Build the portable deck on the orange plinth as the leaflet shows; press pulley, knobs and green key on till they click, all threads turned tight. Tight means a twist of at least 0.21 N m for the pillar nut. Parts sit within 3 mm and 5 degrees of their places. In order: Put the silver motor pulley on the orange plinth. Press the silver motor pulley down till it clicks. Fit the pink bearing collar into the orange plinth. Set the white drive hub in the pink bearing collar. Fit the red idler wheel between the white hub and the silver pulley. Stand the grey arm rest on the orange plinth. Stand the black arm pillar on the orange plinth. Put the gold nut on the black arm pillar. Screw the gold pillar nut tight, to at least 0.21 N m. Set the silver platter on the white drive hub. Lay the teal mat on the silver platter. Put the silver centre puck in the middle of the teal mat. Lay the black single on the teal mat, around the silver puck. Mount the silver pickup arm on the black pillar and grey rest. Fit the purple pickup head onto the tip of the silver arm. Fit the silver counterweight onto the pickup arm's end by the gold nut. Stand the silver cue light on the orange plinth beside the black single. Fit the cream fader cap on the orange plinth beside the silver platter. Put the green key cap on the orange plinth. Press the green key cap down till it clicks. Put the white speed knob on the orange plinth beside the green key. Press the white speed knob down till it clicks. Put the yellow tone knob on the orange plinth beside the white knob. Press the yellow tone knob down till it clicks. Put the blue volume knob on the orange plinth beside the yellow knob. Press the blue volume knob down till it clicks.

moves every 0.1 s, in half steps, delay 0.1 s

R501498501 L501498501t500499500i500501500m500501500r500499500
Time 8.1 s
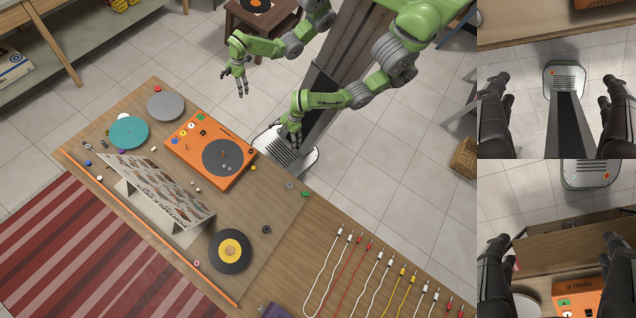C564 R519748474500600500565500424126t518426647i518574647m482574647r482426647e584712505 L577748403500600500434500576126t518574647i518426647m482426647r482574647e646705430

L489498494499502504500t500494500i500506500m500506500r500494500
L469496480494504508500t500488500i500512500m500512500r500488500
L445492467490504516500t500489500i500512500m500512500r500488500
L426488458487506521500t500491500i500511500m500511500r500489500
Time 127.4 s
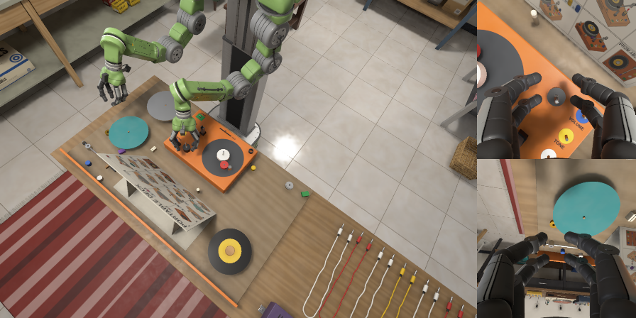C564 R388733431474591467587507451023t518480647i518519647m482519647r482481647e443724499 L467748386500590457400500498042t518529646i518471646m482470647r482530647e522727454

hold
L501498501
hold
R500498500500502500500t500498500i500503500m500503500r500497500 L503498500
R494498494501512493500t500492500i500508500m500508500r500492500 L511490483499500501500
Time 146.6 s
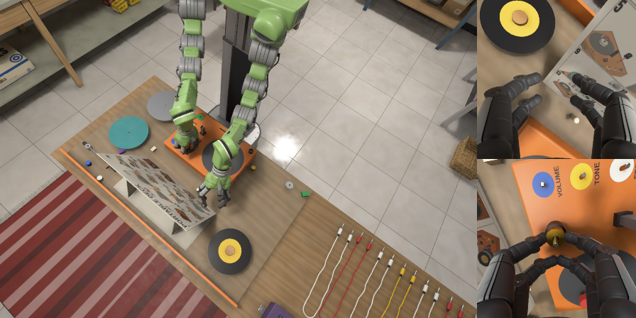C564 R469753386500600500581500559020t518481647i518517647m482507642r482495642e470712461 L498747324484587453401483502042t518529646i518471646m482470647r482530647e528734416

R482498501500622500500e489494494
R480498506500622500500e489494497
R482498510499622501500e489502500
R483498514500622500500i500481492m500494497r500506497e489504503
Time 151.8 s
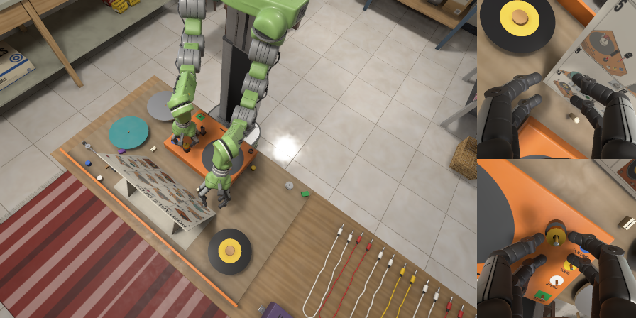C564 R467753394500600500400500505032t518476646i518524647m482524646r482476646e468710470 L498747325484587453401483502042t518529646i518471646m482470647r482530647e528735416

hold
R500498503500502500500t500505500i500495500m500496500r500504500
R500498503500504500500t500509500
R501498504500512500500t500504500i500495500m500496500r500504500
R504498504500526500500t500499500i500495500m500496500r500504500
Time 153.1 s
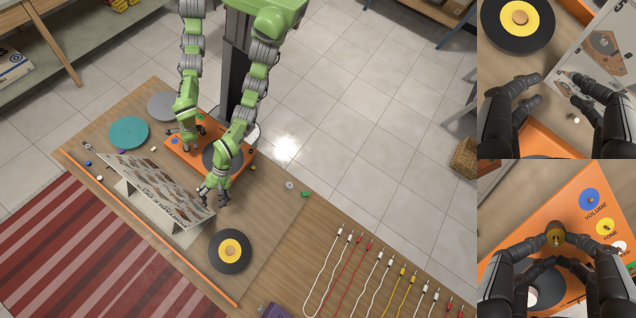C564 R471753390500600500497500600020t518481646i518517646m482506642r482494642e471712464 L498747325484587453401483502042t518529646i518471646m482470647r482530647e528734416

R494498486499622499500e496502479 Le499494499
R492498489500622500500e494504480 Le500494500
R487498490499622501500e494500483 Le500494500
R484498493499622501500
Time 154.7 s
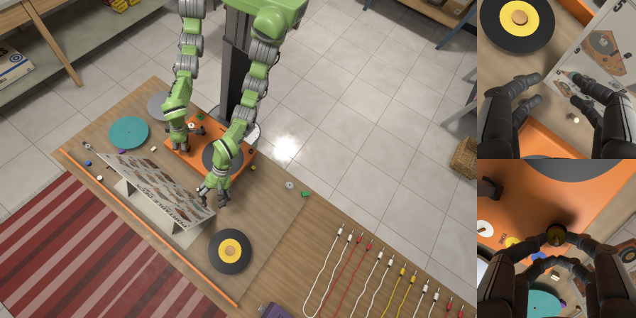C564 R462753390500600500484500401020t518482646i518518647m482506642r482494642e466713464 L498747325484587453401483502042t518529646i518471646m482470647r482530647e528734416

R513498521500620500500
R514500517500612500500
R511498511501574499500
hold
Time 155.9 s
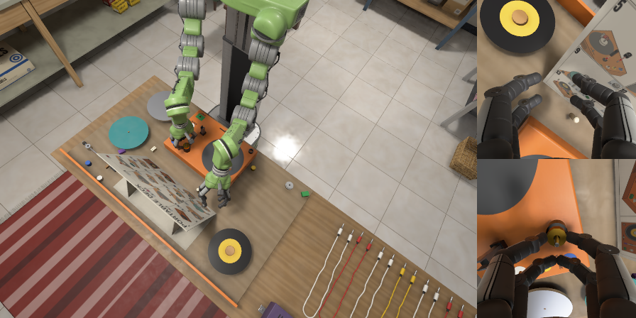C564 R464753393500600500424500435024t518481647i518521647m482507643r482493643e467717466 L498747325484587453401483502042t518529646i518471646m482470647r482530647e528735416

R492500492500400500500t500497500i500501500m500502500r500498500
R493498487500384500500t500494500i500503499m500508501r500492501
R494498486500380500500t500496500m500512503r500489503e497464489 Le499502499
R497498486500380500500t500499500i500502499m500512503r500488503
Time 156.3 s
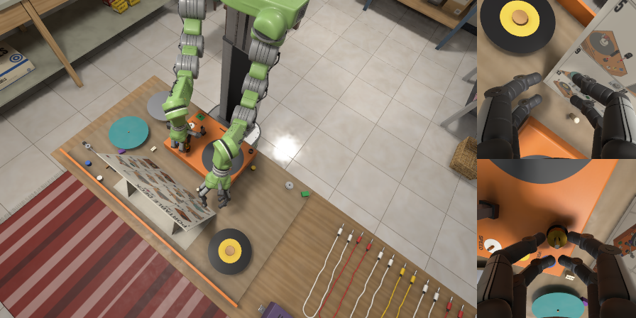C564 R463754390500600500479500402031t518476647i518523647m482511643r482488643e466714465 L498747324484587453401483502042t518529646i518471646m482470647r482530647e528735416

R503498486499380499500m500509503r500491503
R507498487499382499500t500501500m500506502r500494502
R510496487500382500500e504488484
R513498490500382500500e506498486
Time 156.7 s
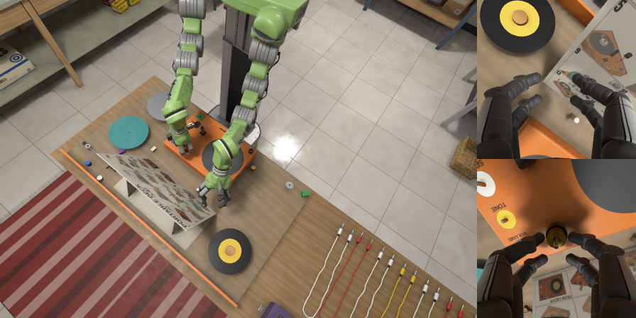C564 R463753387500600500560500420032t518476647i518524646m482522647r482478646e466707463 L498747325484587453401483502042t518529646i518471646m482470647r482530647e528735416

R516498496500382500500m500501500r500499500e507498490
R516496499499380499500e508496494
R517498503499380499500e507500496
R517500506500380500500e508502500
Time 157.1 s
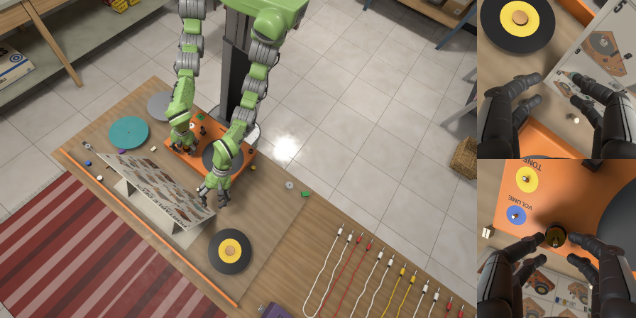C564 R466753385500600501600500492032t518476647i518524646m482524647r482476647e468706461 L498747324484587453401483502042t518529646i518471646m482470647r482530647e528735415

R517498508500382500500e510502501
R517498511500382500500e507506504
R514498514500380500500e506506508
R510498518500380500500e504504513
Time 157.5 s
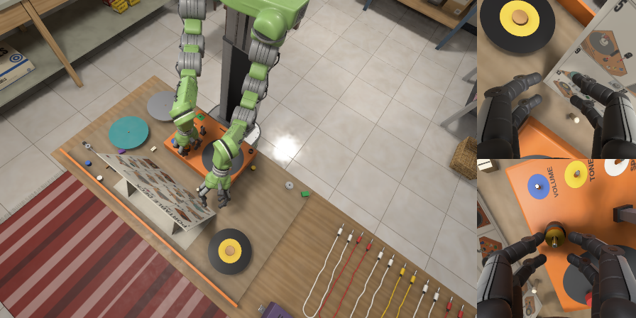C564 R470753386500600500573500569032t518476647i518524646m482524647r482476647e470707462 L498747325484587453401483502042t518529646i518471646m482470647r482530647e528735415

R507498521500380500500e503506514
R503500523500382500500e500508514
R501500521500380500500
R496498521500380500500e496504513
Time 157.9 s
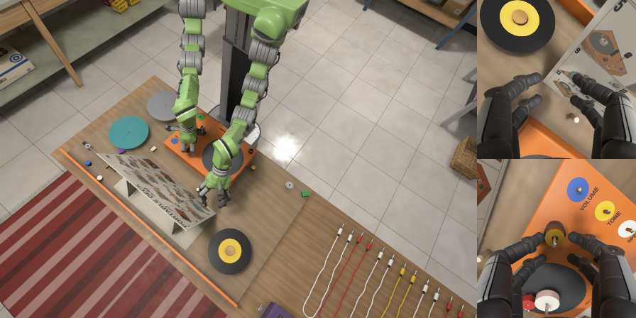C564 R471753390500600500497500600032t518476647i518524646m482524647r482476647e471708465 L498747325484587453401483502042t518529646i518471646m482470647r482530647e528735416

R493498521501380499500e496510510
R489498517501382499500e493508507
R486496514500382500500e493500507
R484500513500380500500e492500506
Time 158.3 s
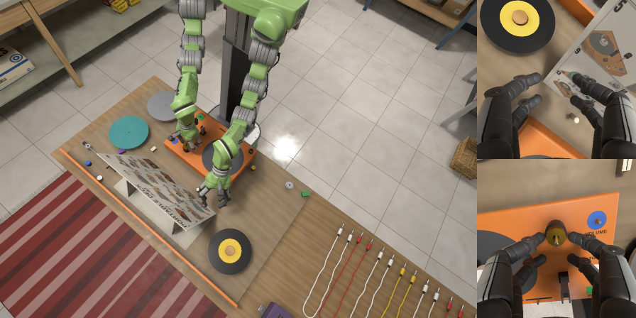C564 R470753393500600500423500564032t518476647i518524646m482524647r482476647e470710468 L498747324484587453401483502042t518529646i518471646m482470647r482530647e528735415

R484500510500388500500e493502501
R489498506500428500500e494502497 Le501492507
R494498503500470500500
hold
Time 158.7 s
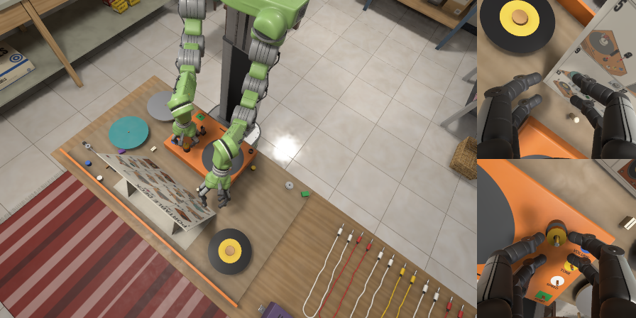C564 R467753394500600500400500506032t518476647i518524646m482524647r482476647e469710469 L498747325484587453401483502042t518529646i518471646m482470647r482530647e528735416

hold
R501498504500504500500t500503500i500498500m500497500r500503500
R501498504500506500500t500506500i500496500m500495500r500505500
R501498504500512500500i500496500m500495500r500505500
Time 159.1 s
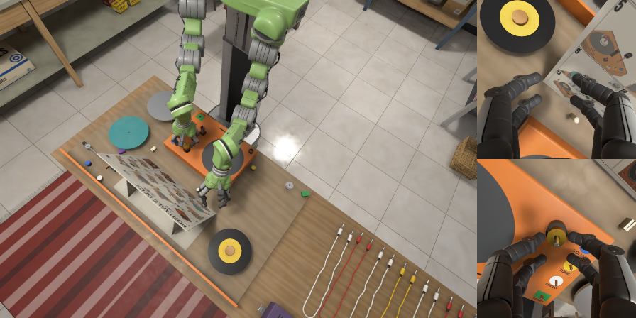C564 R467753394500600500400500506030t518478647i518524646m482523647r482477647e468710469 L498747325484587453401483502042t518529646i518471646m482470647r482530647e528734416

R503500503500526500500t500506500i500496500m500495500r500505500
R508500500500562500500t500501500i500495500m500495500r500505500
R513498499500598500500t500503499i500497499m500497499r500503499
R514498494500618500500t500509496i500490496m500491496r500509496e506510486
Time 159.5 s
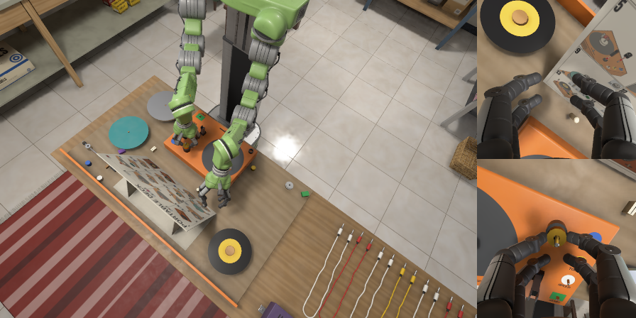C564 R468753394500600500407500536023t518481647i518520647m482517647r482483647e469711469 L498747325484587453401483502042t518529646i518471646m482470647r482530647e528734416

R514498492499620501500t500514494i500483493m500485493r500515493e504500487
R510498487499622501500t500516494i500481493m500484493r500516493e503494486
R507498487499622501500t500516494i500481493e503500480 Le500494503
R501496487500622500500e500498480
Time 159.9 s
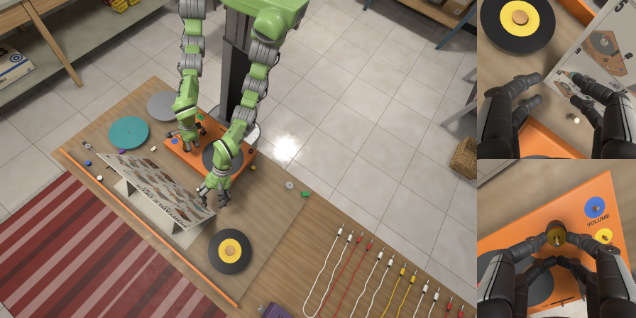C564 R471754391500600500466500594021t518482647i518519646m482506642r482494642e470712466 L498747324484587453401483502042t518529646i518471646m482470647r482530647e528735416

R499496487500622500500r500507497e499504479 Le500494500
R494498489499622499500e497504480 Le499496499
R492498489499622501500
R489498492499622501500e493498484
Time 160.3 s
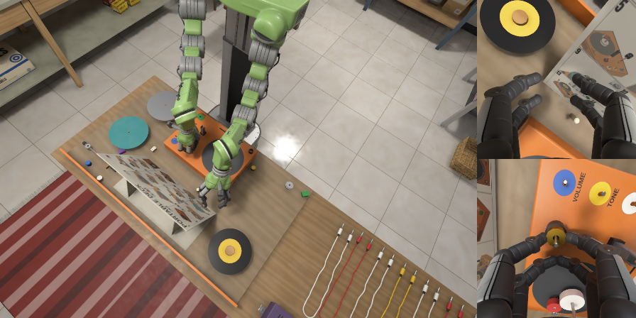C564 R471754387500600500549500587021t518482647i518518646m482506642r482494642e470713462 L498747324484587453401483502042t518529646i518471646m482470647r482530647e528734416

R486498494500622500500
R484498499500622500500e492500489
R482498501500622500500e490502493
R482498507500622500500e490500499
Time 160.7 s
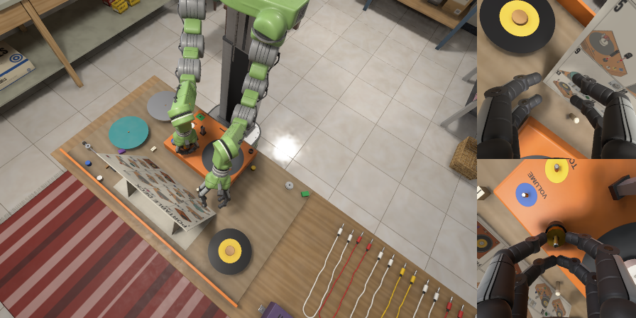C564 R467754385500600500598500520021t518482647i518518646m482506642r482494642e469713460 L498747324484587453401483502042t518529646i518471646m482470647r482530647e528733417

R483498511500622500500e490500501
R486498514500622500500e490502504
R487498516500622500500e492502506
R489498520499622499500e493500510 Le499500499
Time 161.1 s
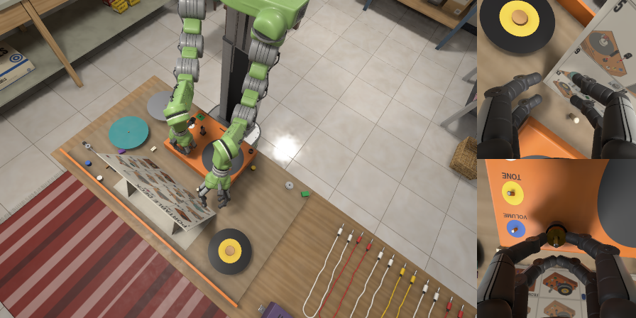C564 R464754386500600500579501439021t518482647i518519646m482506642r482494642e467713460 L498747324484587453401483502042t518529646i518471646m482470647r482530647e528733417

R493498521499622499500
R497498523500622500500
R501498524500622500500
R506498523500622500500
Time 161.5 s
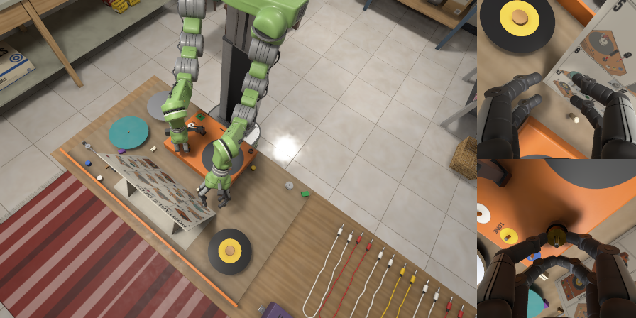C564 R462754389500600500505500400021t518482647i518519646m482506642r482494642e466716462 L498747325484587453401483502042t518529646i518471646m482470647r482530647e528733417

R508498523500620500500
R511498520501622499500
R514498517500614500500i499481493
R510498510500574500500i499481492
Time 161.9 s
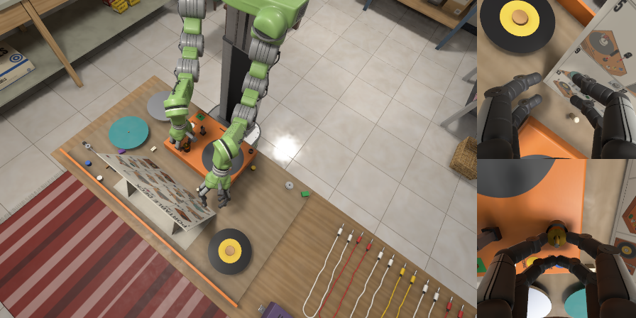C564 R464754393500600500422500438021t518483647i518519646m482506642r482494642e467719465 L498747325484587453401483502042t518529646i518471646m482470647r482530647e528733417

R506498506499530499500i499480492
Ri499480492
R500498503i499480492
Rt501511496i499485495m500495498r500506498
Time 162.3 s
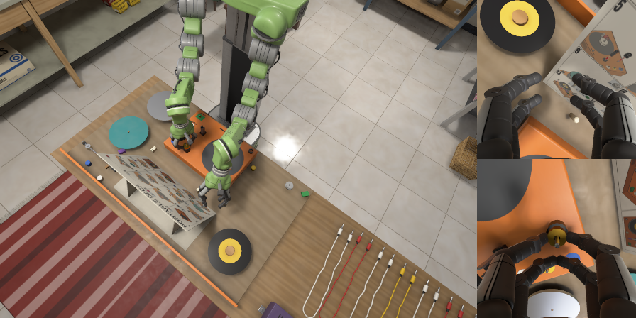C564 R464754394500600500414500449021t518483647i518520646m482506642r482494642e467719466 L498747325484587453401483502042t518529646i518471646m482470647r482530647e528733417

R500498503500494500500t500504499i500495499m500498500r500502500
R499498501500488500500t500499500i500501500m500501500r500499500
R497498500500476500500t500499500i500501500m500501500r500499500
R494498500500460500500t500498500i500501500m500502500r500498500
R492498494500428500500t500498500i500502500m500502500r500498500
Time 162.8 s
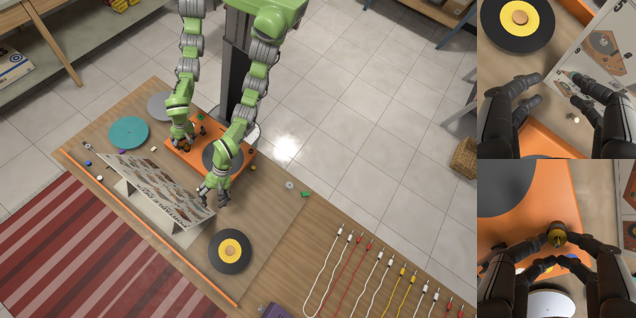C564 R464754393500600500419500442024t518481647i518522647m482507643r482493643e467719466 L498747325484587453401483502042t518529646i518471646m482470647r482530647e528733417

R490498490500398500500t500495500i500506500m500508501r500492501
R492498489500384500500m500511502r500489502
R494498489500382500500i500503500m500512503r500488503
R500496486499380499500i500499500m500509503r500491503
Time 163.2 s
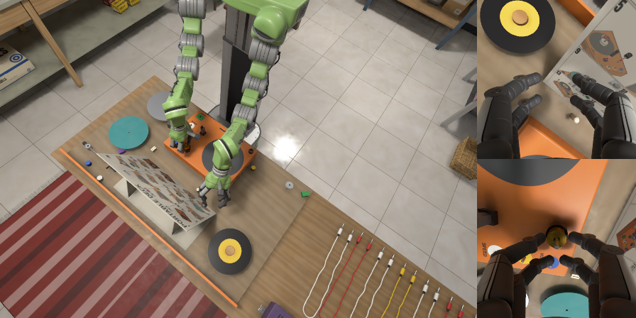C564 R463754391500600500469500405033t518477647i518526647m482514643r482487643e466715464 L498747325484587453401483502042t518529646i518471646m482470647r482530647e528733417

R503498486499380499500t500500499i500497500m500506502r500494502
R507498487500382500500
R511498489500382500500
R514498492499382499500m500501500r500499500
